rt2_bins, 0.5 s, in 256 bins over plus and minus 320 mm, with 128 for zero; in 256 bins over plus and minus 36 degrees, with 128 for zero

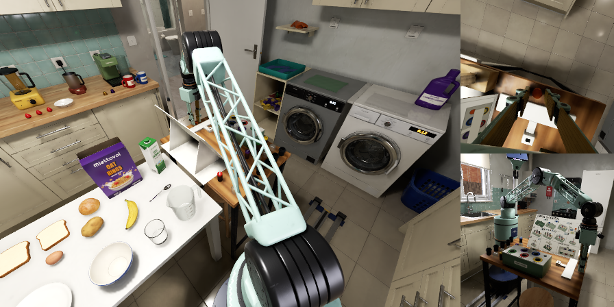R 976 -424 34, 0 0 -100, 18 -98 0, 42. Base. Camera 39 152 729, 52 -51 -69, -70 -71 0

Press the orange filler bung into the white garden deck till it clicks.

0 128 128 128 128 128 128 194 128 128 128
